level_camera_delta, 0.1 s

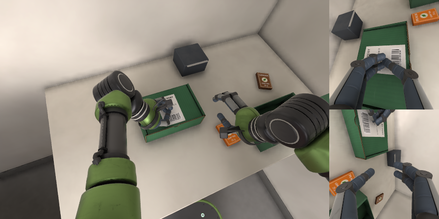R 199 453 253, -29 60 74, -24 -80 56, 42, tips 0 -30 145, 12 29 147, -12 29 147. L 45 539 283, 53 70 48, 34 34 -88, 0, tips 0 4 144, 12 -5 146, -12 -4 147. Base. Camera 636, 6 88 47, 100 -6 0

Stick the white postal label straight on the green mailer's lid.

R500501501499500500501t500500500i500500500m500499500 L501504501500500500500t500499499i500501500m500502499 B500500500
